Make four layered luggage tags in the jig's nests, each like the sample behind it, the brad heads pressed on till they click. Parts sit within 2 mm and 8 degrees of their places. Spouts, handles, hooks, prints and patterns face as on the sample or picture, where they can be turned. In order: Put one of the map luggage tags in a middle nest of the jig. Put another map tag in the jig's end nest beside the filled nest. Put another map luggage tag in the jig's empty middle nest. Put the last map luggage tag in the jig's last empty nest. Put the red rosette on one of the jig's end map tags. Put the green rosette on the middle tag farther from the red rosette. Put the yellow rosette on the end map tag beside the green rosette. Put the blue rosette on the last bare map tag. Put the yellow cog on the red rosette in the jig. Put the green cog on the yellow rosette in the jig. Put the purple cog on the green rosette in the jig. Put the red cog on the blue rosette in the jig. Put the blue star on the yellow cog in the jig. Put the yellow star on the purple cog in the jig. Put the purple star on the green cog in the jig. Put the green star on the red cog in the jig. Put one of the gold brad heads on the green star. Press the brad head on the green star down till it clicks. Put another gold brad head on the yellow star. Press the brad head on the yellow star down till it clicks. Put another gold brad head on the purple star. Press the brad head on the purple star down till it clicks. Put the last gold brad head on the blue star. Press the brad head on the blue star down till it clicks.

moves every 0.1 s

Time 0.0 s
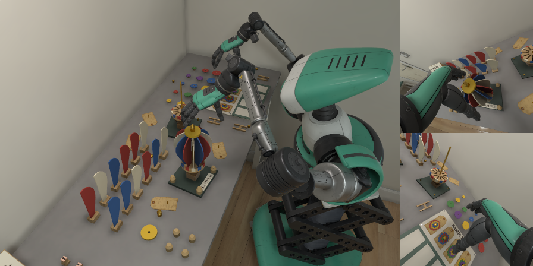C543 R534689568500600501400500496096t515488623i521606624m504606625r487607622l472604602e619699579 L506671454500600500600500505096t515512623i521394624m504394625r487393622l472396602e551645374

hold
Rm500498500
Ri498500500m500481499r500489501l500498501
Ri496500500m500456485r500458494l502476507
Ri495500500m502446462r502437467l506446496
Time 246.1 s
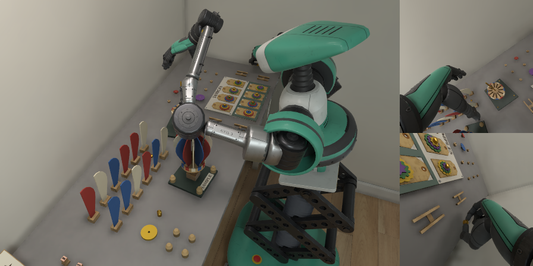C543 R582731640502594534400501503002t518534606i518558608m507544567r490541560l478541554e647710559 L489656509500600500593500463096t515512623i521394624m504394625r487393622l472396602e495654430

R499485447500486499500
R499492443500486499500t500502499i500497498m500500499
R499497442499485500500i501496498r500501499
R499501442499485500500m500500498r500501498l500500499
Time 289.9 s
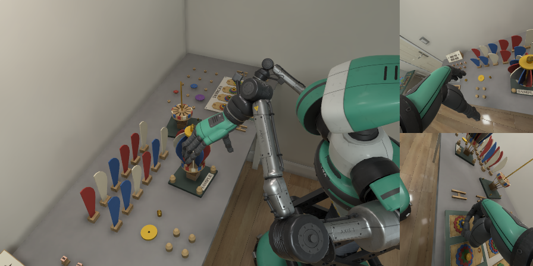C543 R560734546501600500420501440000t518540606i519552607m507545565r490541559l479540553e638713515 L509656403500600500599500514096t515512623i521394624m504394625r487393622l472396602e554654337

R500471498t500486501i498516501m500499508r500499506e503484512
R500459495t499483501i498518500m500500506r500500504l500500504e505476517
R501450491499500499500t498483502i498518501m500500502r500500502e508472518
R503451479t497483508i498517509m500500502r500500502l500500501e507476513
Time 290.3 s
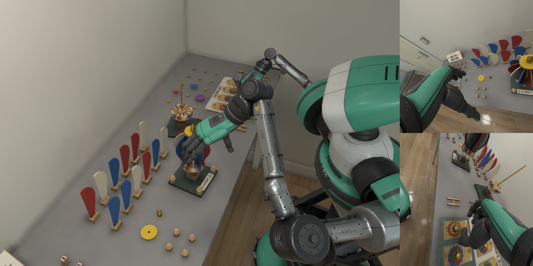C543 R560721544501600500420501440018t517524607i517570608m506543573r490540565l479539559e639705521 L509656403500600500599500514096t515512623i521394624m504394625r487393622l472396602e554654337

R505459466t498484513i498517517e508486505
R508476455t501482514i499516514
R509494451t502482509i500514507
R507506461t501484502i500514500
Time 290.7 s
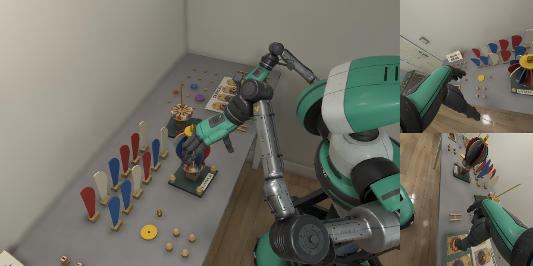C543 R562707528502600500420502440057t516498624i515597625m506543574r490540566l479539559e644704520 L509656403500600500599500514096t515512623i521394624m504394625r487393622l472396602e554655337

R505511475t499490498i501509498
R502509489
R501504496t499498499
hold
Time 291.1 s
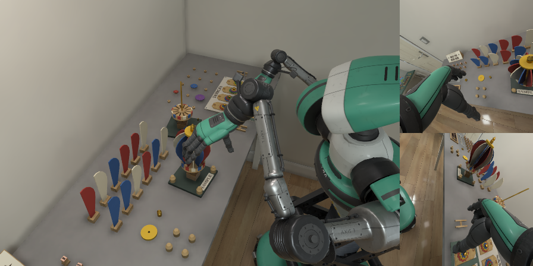C543 R563711521502600500420501440069t515488623i515602625m506543574r490540566l479539559e646706516 L509656403500600500599500514096t515512623i521394624m504394625r487393622l472396602e554655337

hold
hold
hold
hold
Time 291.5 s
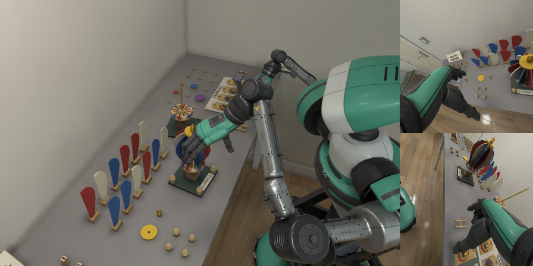C543 R563711521502600500420501440069t515488623i516602625m506543574r490540566l479539559e646706516 L509656403500600500599500514096t515512623i521394624m504394625r487393622l472396602e554655337

hold
hold
hold
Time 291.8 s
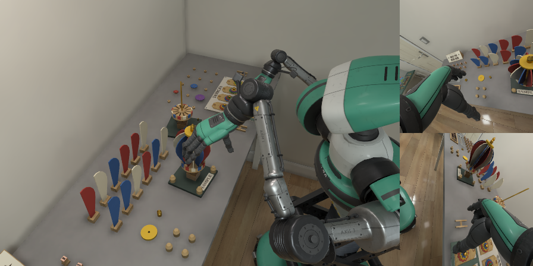C543 R563711521502600500420501440069t515488623i516602625m506543574r490540566l479539559e646706516 L509656403500600500599500514096t515512623i521394624m504394625r487393622l472396602e554655337

hold
hold
hold
hold
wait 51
done
